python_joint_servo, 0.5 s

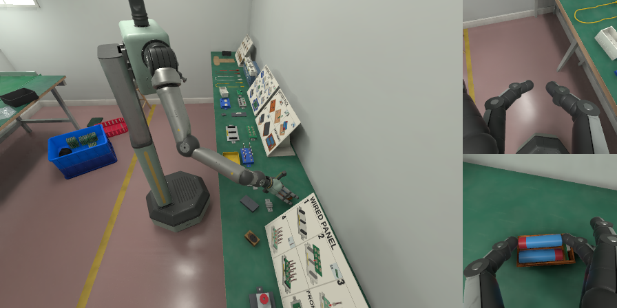R joints -4 35 31 58 -39 -9 104, 504 -678 30, 76 -12 -64, -8 -99 9, 64, tips 0 -42 145, 23 78 145, 0 40 147, -23 78 145. L joints -43 -1 23 140 20 -60 105, 297 494 185, 47 53 -70, 75 -66 -1, 17, tips 0 18 145, 23 -103 129, 0 -17 147, -23 -103 129. Torso joints 893. Base. Camera -45 -1087 879, 34 63 -70, 90 -44 3
right.servo_j([-0.073, 0.617, 0.535, 1.010, -0.673, -0.162, 1.813])
right.gripper.move(0.064)
right.move_thumb(0.000, -0.042, 0.145)
right.move_index(0.023, 0.078, 0.145)
right.move_middle(0.000, 0.040, 0.147)
right.move_ring(-0.023, 0.078, 0.145)
left.servo_j([-0.744, -0.011, 0.408, 2.447, 0.341, -1.050, 1.834])
left.gripper.move(0.017)
left.move_thumb(0.000, 0.018, 0.145)
left.move_index(0.023, -0.103, 0.129)
left.move_middle(0.000, -0.017, 0.147)
left.move_ring(-0.023, -0.103, 0.129)
torso.move(0.893)
base.move(0.000, 0.000, 0.000)

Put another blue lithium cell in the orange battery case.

right.servo_j([-0.072, 0.617, 0.535, 1.008, -0.674, -0.161, 1.814])
right.gripper.move(0.097)
right.move_thumb(0.000, -0.059, 0.146)
right.move_index(0.023, 0.099, 0.132)
right.move_middle(0.000, 0.055, 0.146)
right.move_ring(-0.023, 0.101, 0.131)
left.move_thumb(0.000, 0.017, 0.145)
left.move_index(0.023, -0.102, 0.130)
left.move_ring(-0.023, -0.102, 0.129)
